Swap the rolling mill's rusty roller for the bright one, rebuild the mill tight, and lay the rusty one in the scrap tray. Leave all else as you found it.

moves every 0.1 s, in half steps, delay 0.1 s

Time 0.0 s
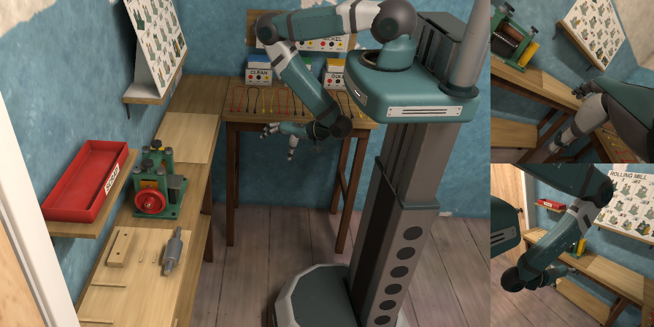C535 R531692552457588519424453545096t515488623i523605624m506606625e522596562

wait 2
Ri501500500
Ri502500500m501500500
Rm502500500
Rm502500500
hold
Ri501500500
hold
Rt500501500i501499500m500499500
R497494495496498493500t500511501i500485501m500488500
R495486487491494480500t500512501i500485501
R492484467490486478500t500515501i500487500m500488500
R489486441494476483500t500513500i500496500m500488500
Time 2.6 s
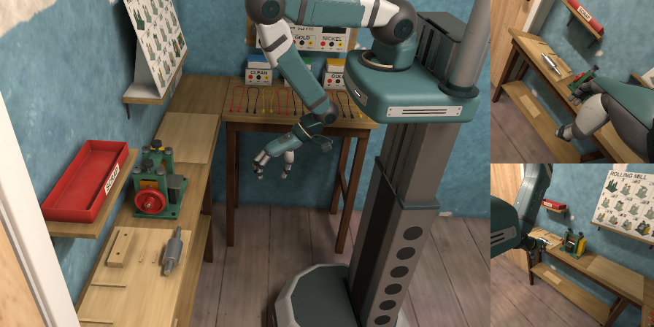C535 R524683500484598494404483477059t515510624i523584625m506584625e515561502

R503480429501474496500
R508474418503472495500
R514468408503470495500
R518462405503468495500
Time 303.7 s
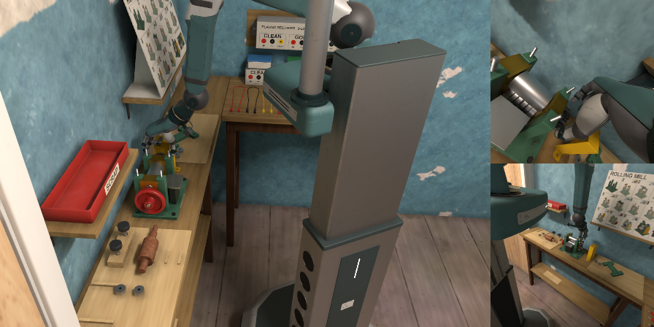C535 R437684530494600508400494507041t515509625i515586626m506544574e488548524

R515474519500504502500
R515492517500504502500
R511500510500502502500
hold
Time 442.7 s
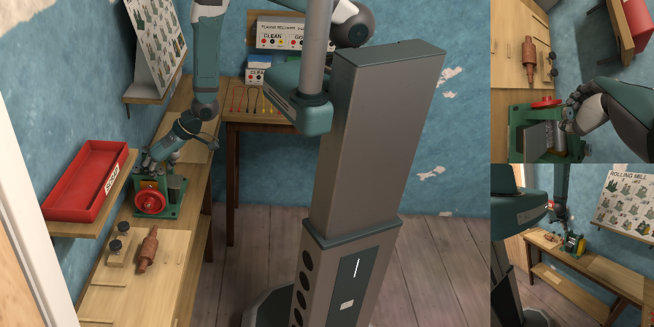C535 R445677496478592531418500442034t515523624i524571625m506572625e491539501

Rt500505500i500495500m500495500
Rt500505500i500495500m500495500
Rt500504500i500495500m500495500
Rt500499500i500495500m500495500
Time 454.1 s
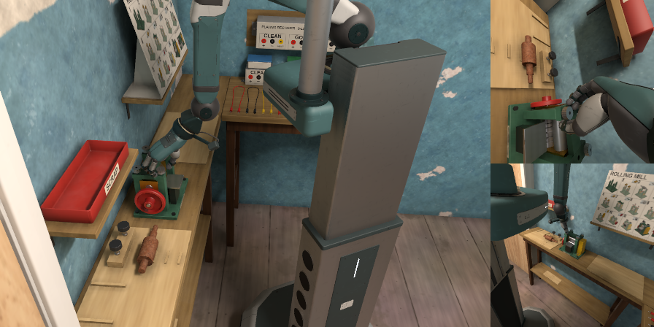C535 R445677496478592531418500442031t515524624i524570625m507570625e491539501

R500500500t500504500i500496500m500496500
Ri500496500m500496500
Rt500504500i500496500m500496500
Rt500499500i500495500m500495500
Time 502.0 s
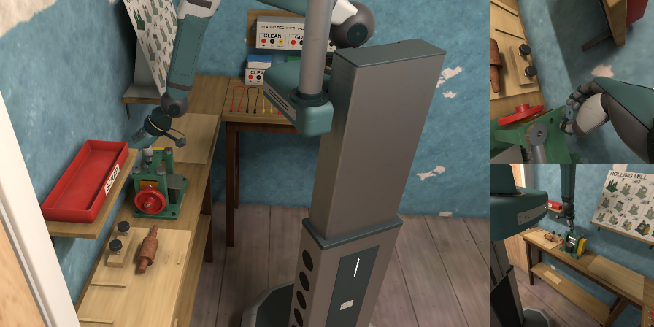C535 R427677497485595526412499453033t515523624i523571625m506571625e489543504

R504500499512484505500
R502500500505494503500
hold
R500500500
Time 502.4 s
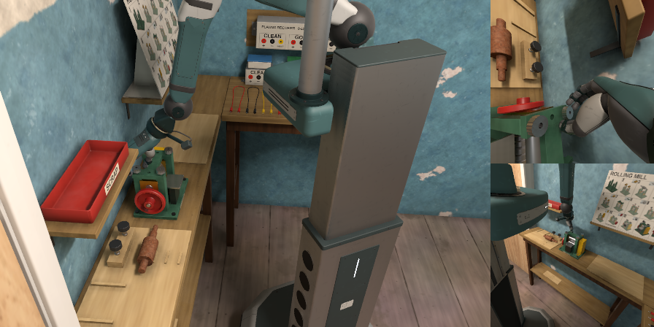C535 R427677497479592532417500444033t515523624i523571625m506571625e489543503

hold
Rt500504500i500495500m500495500
hold
Ri500495500m500495500
Rt500503500i500495500m500495500
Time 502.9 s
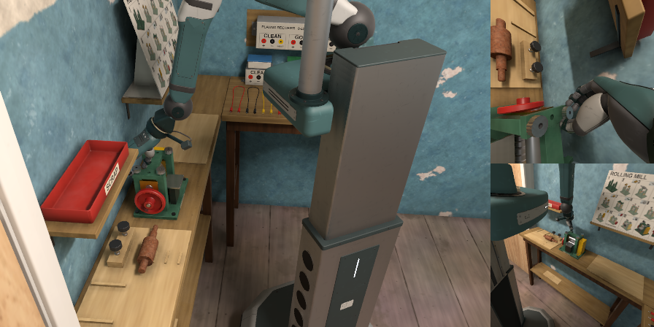C535 R427677497479592532417500444026t515526624i523567625m506566625e489543503

Rt500503500i500495500m500495500
Ri500499500m500495500
Rt500503501m500500499
Rt501500500i500498499m500498499
Rt501509497i499493498m500494497
Rt502518494i499488497m499489496
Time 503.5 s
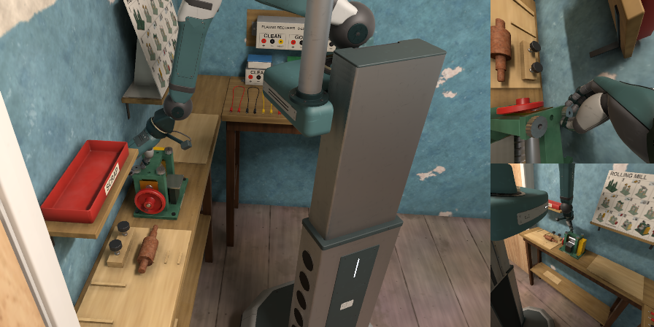C535 R427677497479592532417500444019t515530624i524565625m507562625e489543503

Rt502524491i498485495m499486494
Rt502523492i498485495m499488495
R502500501493508496500t502523492i498484495
R499500504483524490500
R499498504474534486500
R499498504472540486500
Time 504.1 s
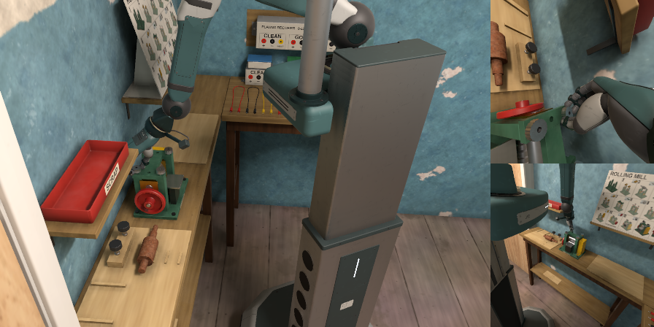C535 R427677497484595527413499451017t514530624i525564626m506560625e489543503

R498498507470542489500
R500498508471542491500t506523492
R500498508469542493500
R500498508470544497500t509523492i497488496
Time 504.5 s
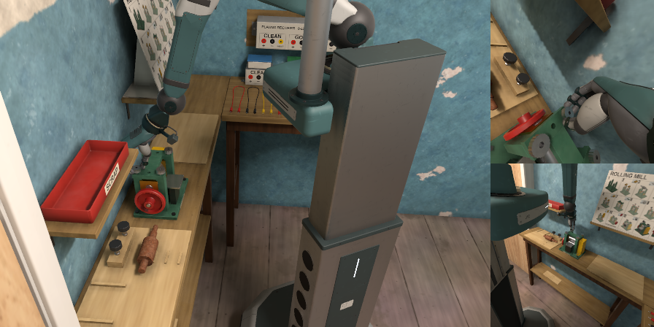C535 R427677497498600508402499480015t511531623i525561625m506561625e489543505

R502500508469544499500
R504500507469544501500
R504500507468542504500t512523492m500488495
R504502507467542508500
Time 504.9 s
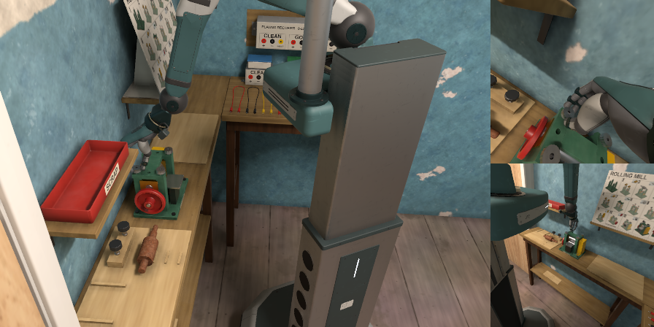C535 R427677498498599486401499513014t508532623i525560625m506561625e489543507

R503502505471538507500t515521492i496487495
R503502503477528506500
R503502503485518506500
Rt518521492i497484493
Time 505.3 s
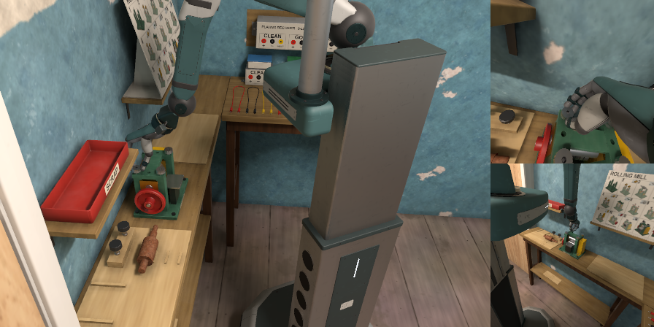C535 R427677498486594467408500538012t507534622i524562626m507560624e488544509

R499500496
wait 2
Rt509510497i498491497m500496498
Rt499500500i499500500m500500501
Rt500498500i500502500m500502500
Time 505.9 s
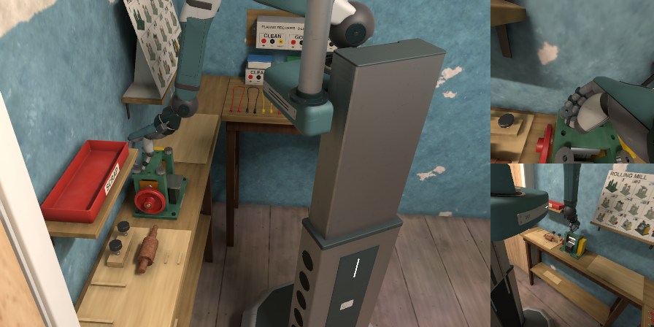C535 R427677499484592465409500541011t509534622i524563626m507558624e488545509

Rt501496500i500504500m500504500
Rt504492501i500507500m500510500
Rt507490502m500511501
R498500500t507491502m500511502
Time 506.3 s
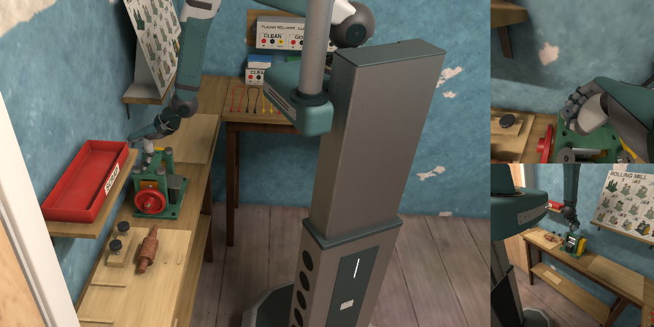C535 R427677498484592465409500541020t508530622i524567626m506563624e488545509

Rt504496501m500506501
R500498500508492498500t502500501i500499500m500500501
R499498496521474493500m500498500
R496498493533460490500
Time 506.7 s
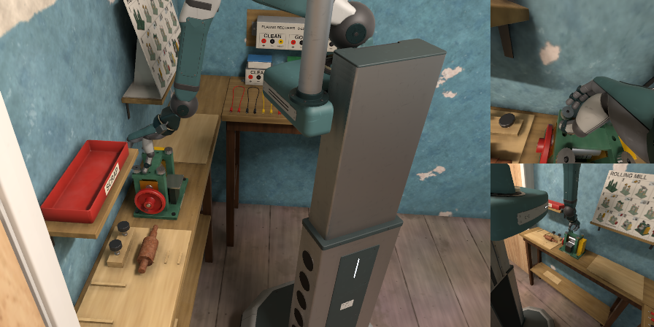C535 R427677498485593467408499539035t515522624i524571626m506573625e488545509

R496498493537452491500
R496498493538448495500
R498498492539446499500
R502498493538446503500
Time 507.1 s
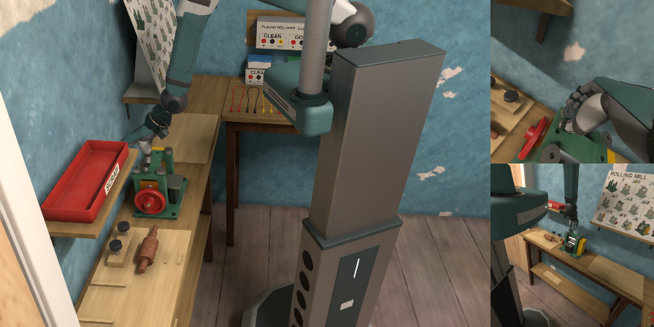C535 R427677498499600491400499505032t515523625i524570626m506571625e489543507

R502500493537446507500
R504502491536448512500
R506502492534452514500
R505502495530460513500
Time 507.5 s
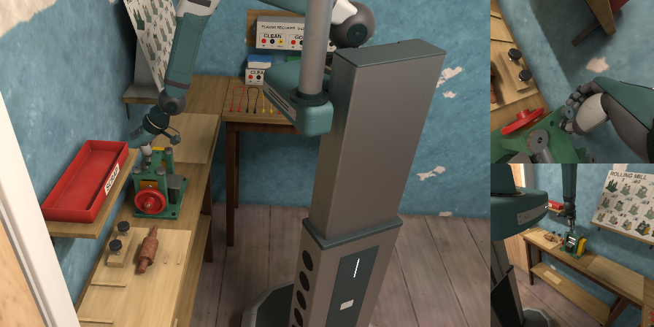C535 R427677497492598519406499465032t515523625i524570626m506571625e489543504

R503502497521472509500
R503500497512484505500
R501500498505494503500
hold
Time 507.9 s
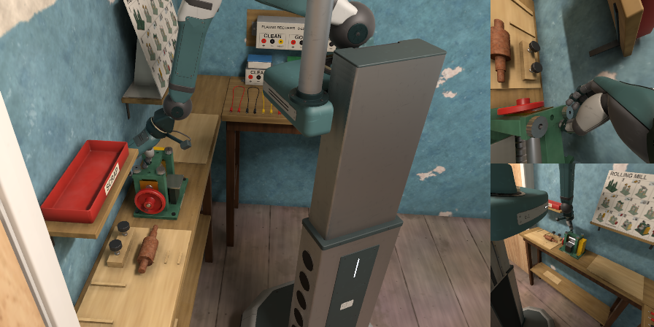C535 R427677497479593532417500445032t515523625i524570626m506571625e489543503

hold
hold
Rt500506500i500494500m500495500
hold
Rt500506500i500493500m500495500
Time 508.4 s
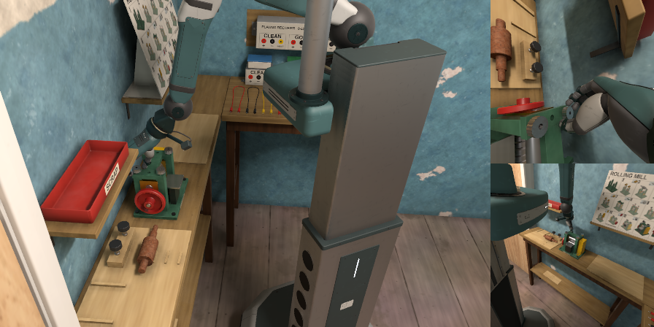C535 R427677497479592532417500444027t515526625i524567626m506569625e489543503

Rt500505500i500493500m500495500
Rt500500499i500493499m500495500
Ri500497499m500495500
Rt500507498i499494498m500498499
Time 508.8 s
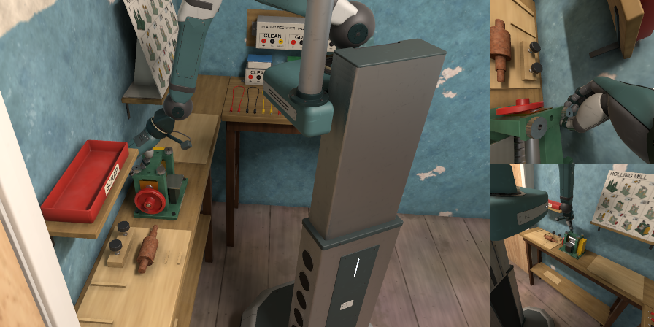C535 R427676497478592532417500444020t515528625i524563626m506563626e489543503

Rt501518495i498490497m500495497
R503500503t502527491i498485495m499491495
Rt503528490i497483494m499489495
R501500504495508495500
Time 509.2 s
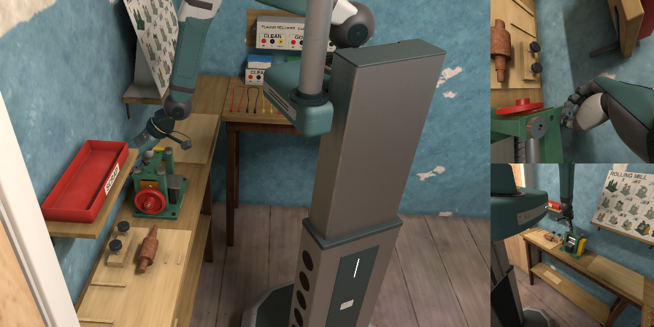C535 R427676497478592532417500444018t515530624i525564626m506563625e489543503

R499500504483522490500
R496500507474534488500
R496498507472540486500
R496498509470542489500
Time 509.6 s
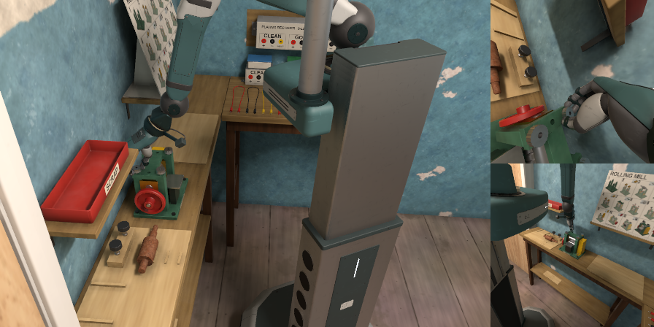C535 R427677497490597521408499461017t513531624i524563626m506562625e489543504

R496498509471542491500
R498498509471542493500t508526491
R498498509470542497500
R500498510469544499500t511525491
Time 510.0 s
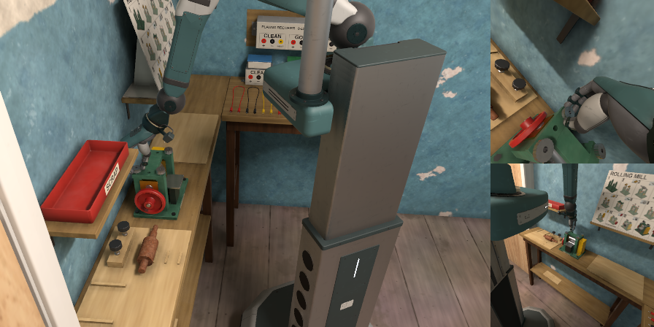C535 R427677497500600500400500492015t509532624i524561626m506562624e489543506

R502500510469544501500
R502500510470542505500t514525491
R504500509469542508500
R504502507471536509500
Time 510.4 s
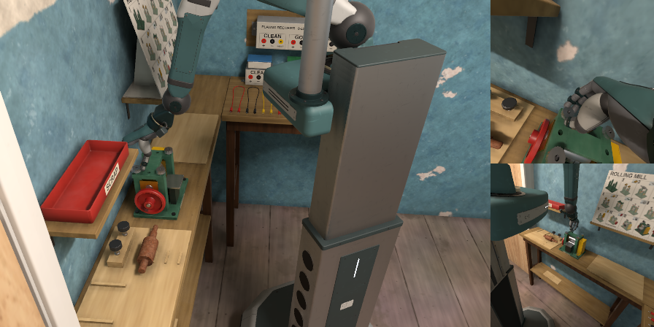C535 R427677498494597477403499525013t508533623i524561626m506561624e489543508

R501502504477528508500t516524491i496483494
R501502504484518504500
Rt519523491i496482493
hold
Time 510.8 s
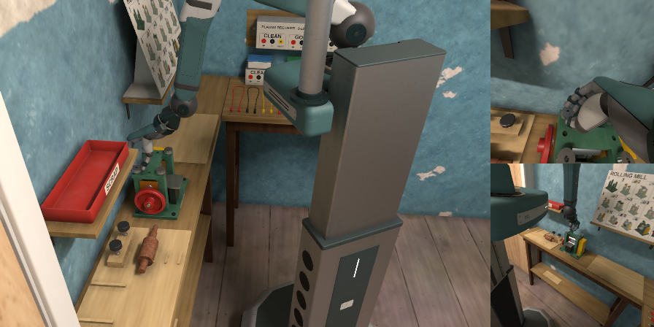C535 R427677498484592465409500541012t507534623i525562627m506561624e488545509

hold
Rt511512497i498490497m500495498
Rt499500500i499500500m500499500
Rt500498500i499502500m500502500
Rt500496500i499504500m500504500
R500502500t504490501i500510499m500510501
Rt507489502i499509499m500511501
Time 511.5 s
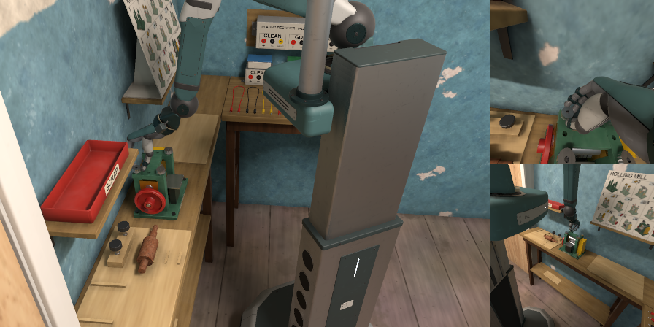C535 R427676498484592465409500542016t506533622i525565627m506563624e488545509

Rt510488502i499505499m500505501
Rt509492501i499500499
R500500502t507495500
Rt501501500i500498500
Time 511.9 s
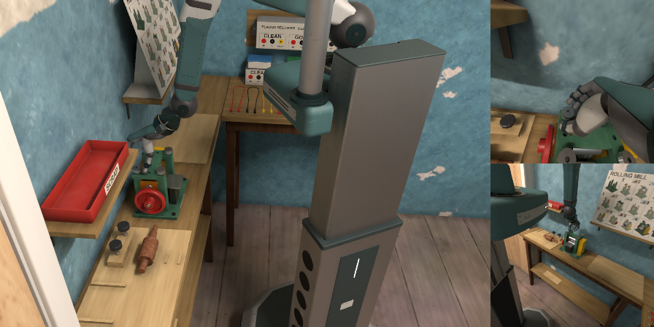C535 R427677498484592465409500542036t515521624i524572625m506571625e488545509

Rt498503500
Rt497504500
hold
hold
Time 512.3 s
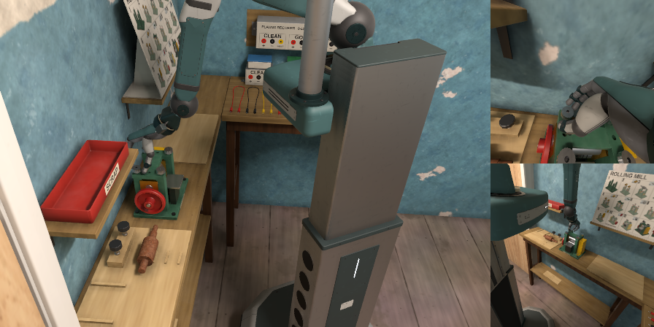C535 R427677498484592465409500542033t515522624i524570625m506571625e488545509

hold
R500500498
hold
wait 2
R500478494502496501500t500493500i500507500m501507500
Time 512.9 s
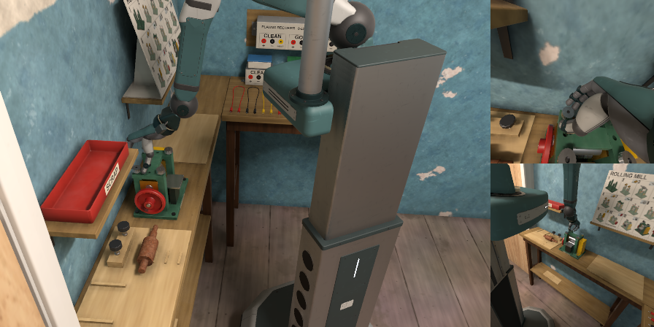C535 R427677498484592465409500542032t515523624i524570625m506571625e488545509

R503462487507490504500
R504468476512482507500
R504484466517474510500m500502500
R504498460519470512500
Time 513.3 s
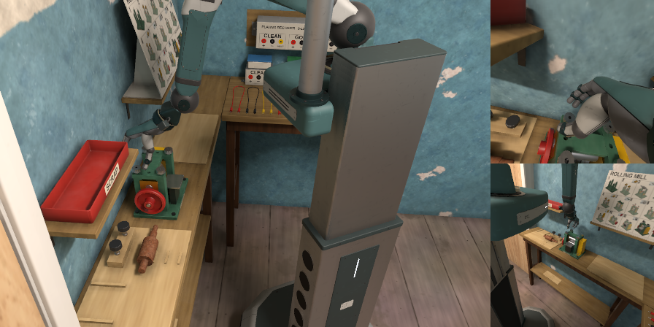C535 R427671494484594470405494532045t515517624i524577625m507577625e490540507

R502506458519470512500
R502516456521470509500
R500526457520472507500
R498534459518474506500
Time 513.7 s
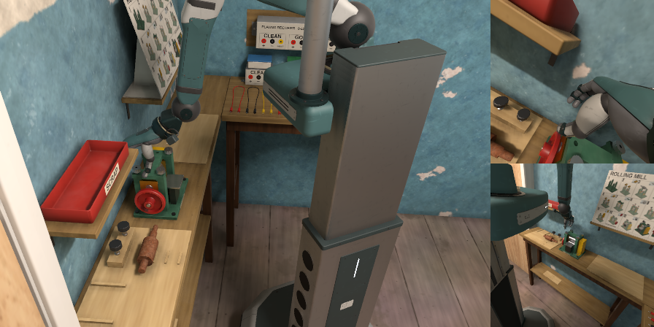C535 R428673486482597481402483507046t515516624i524577625m507577625e490542502

R498538459518474506500
R496544458518474506500
R493546454520472505500
R491546455520472507500
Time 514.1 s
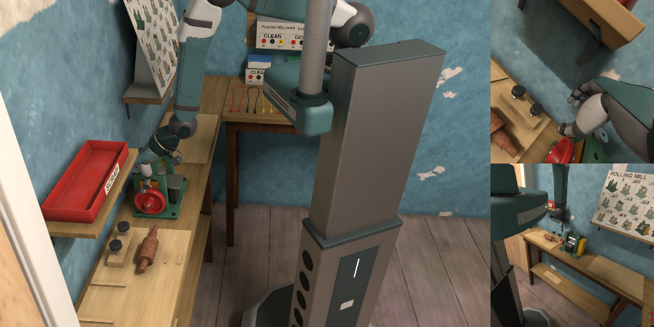C535 R426682478481598492403480485046t515516624i524577625m507577625e487551496

R490546453521472509500
R489546455521472509500
R489542457520474507500
R491532465516478506500
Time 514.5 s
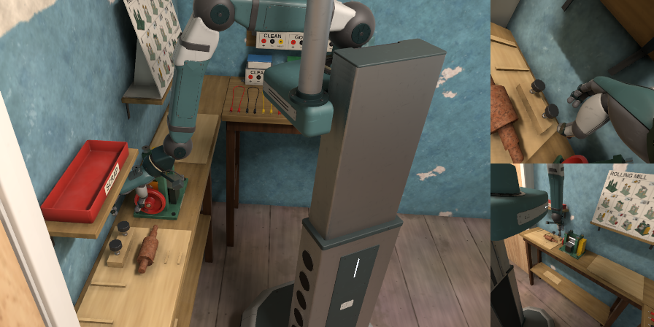C535 R424693468476597503411479461046t515516624i524577625m507577625e486562489

R494520477510486506500
R499510488505494503500
hold
hold
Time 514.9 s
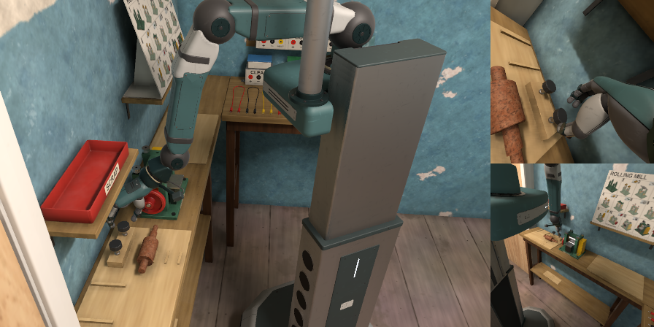C535 R422697464472596507415479451046t515516624i524577625m507577625e486568486

hold
R498512499
R498524499500500500500
R500526500
R500518500
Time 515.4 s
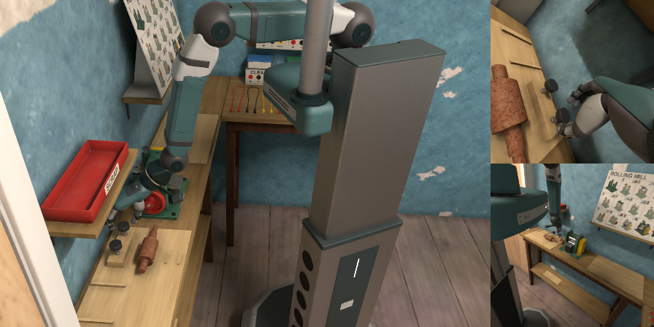C535 R422699464473596507415479451046t515516624i524577625m507577625e486571486

hold
R500502500
hold
hold
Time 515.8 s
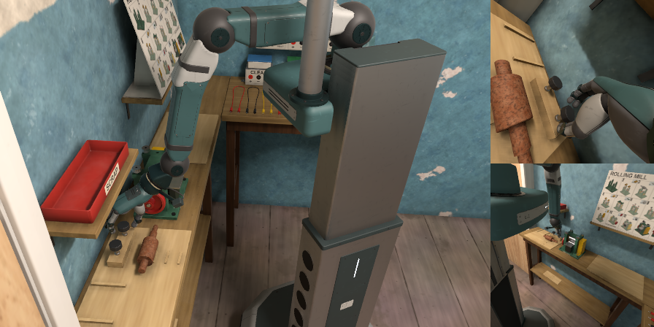C535 R422702464472596507415479451046t515516624i524577625m507577625e486573486

Rt500505500i500495500m500495500
hold
Rt500505500i500495500m500495500
Rt500504500i500495500m500495500
Rt500504500i500495500m500495500
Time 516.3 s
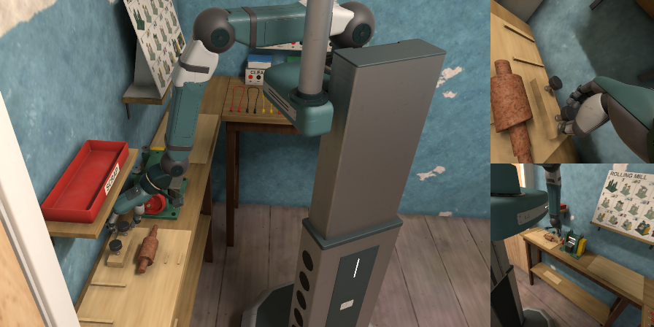C535 R422702464472596507415479451037t515521624i524572625m507573625e486573486

Ri500495500m500495500
Rt500504500i500495500m500495500
Rt500499500i500495500m500499500
Ri500495500m500501500
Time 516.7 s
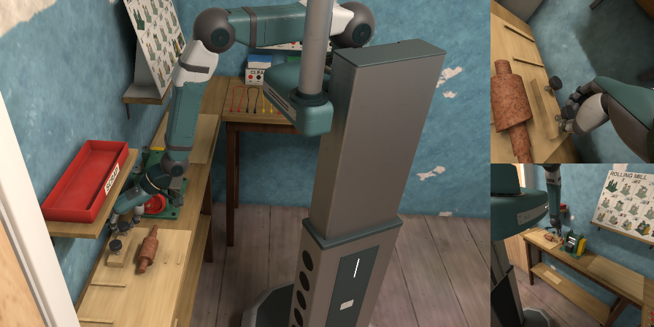C535 R422702464472596507415479451029t515524624i524567626m507568625e486573486

Rt500506499i500498499m500497499
Rt501518496i499494498m500492497
Rt502519495
Rt502519495i499492498m499491497
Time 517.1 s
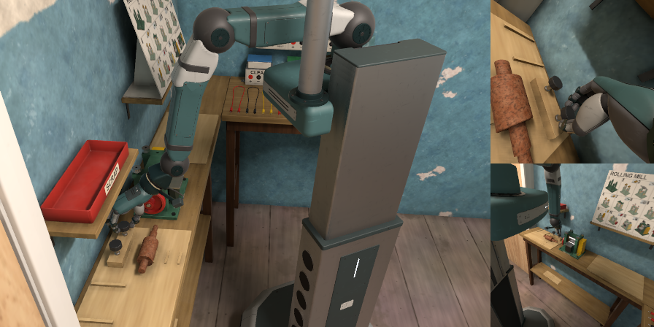C535 R422702464472596507415479451026t515524624i524564625m507566625e486573486

Rt502520494i499491497
Ri498490497m499490497
Rt502520494m500490496
Rt502521494
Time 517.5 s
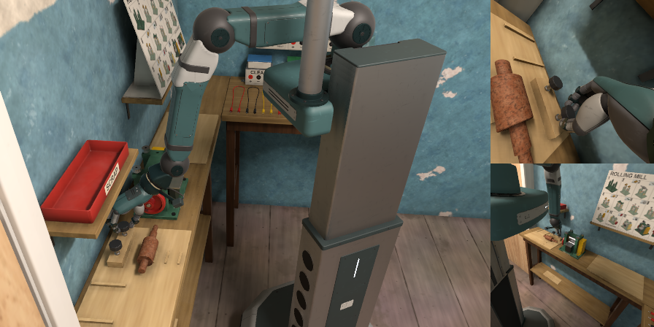C535 R422702464473596507415479451024t515526624i524564625m506566625e486573486

R500496500t502522494i498489497m500490496
R500476500t502523493
R501456504
R510444522499504502500t502525492i499488496m500489495
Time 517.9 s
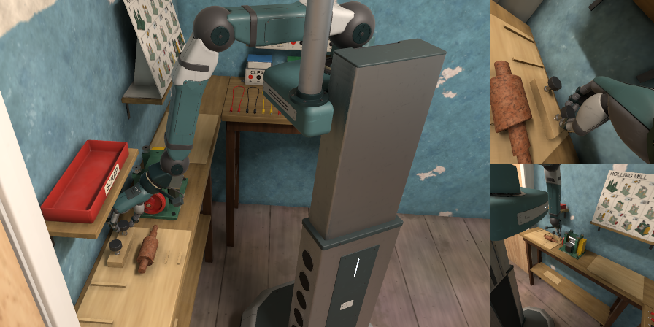C535 R422700464472596507415479451024t515526624i523564625m506566625e486571486

R519440545499508502500t503527491i498487496m500487495
R525436560499510504500
R527432567499510504500i498487495
R527430567500512502500
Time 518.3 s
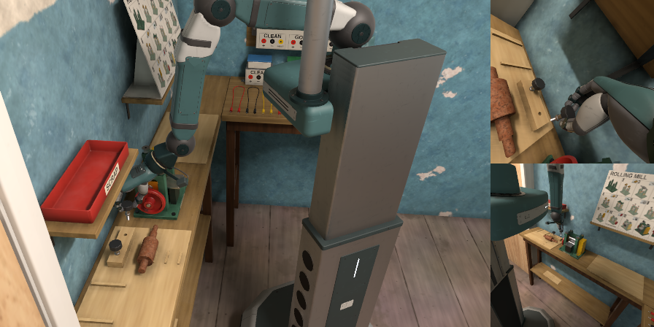C535 R425687472470595508413477456024t515526624i524564625m507565625e487557490

R524432564500512502500
R519436553500510500500
R517442543501508498500
R514446542501508498500
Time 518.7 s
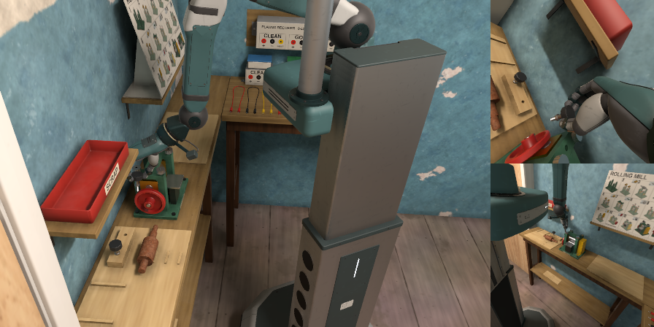C535 R431672485470595510411475463024t515526624i525563625m507565625e490542498

R513452546501508498500
R514460565501512498500
R513472585500518498500
R511490596500520498500
